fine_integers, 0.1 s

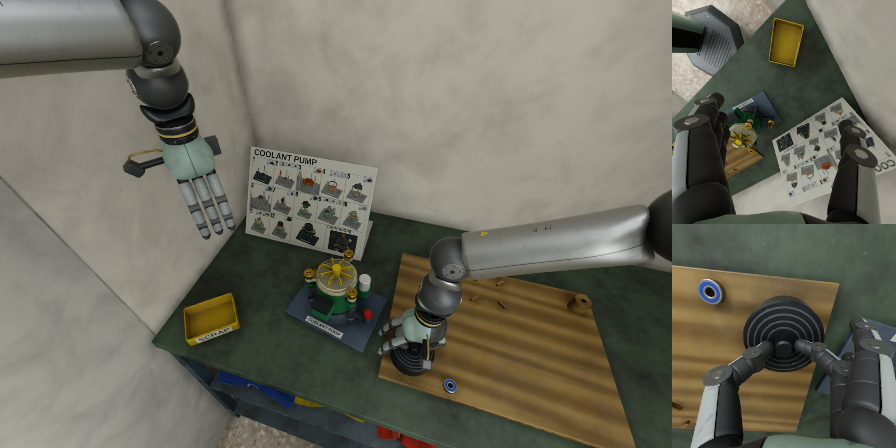R 428 -194 909, -1 1 -100, 15 99 1, 23, tips 0 -21 144, 23 79 145, 0 20 146, -23 79 145. L 587 245 1225, -1 0 -100, 87 49 0, 126, tips 0 76 145, 23 -74 147, 0 -74 147, -23 -74 147. Base. Head -1 45. Camera 138 -2 1617, 70 -1 -71, -2 -100 0
42759,-19431,90886,-2287,-31266,-181,2342,0,-2119,14354,2303,7933,14486,0,1993,14598,-2303,7933,14486,58687,24510,122529,-15792,-27066,14,12610,0,7571,14487,2303,-7407,14654,0,-7407,14654,-2303,-7408,14654,0,0,0,-187,7863

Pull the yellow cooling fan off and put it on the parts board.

42843,-19422,92843,-2289,-31271,-191,2651,0,-2206,14455,2303,9310,13672,0,2139,14598,-2303,9309,13672,58682,24516,122535,-15794,-27073,28,12610,0,7575,14485,2303,-7410,14652,0,-7410,14652,-2303,-7410,14652,-9,12,-1,-178,7865
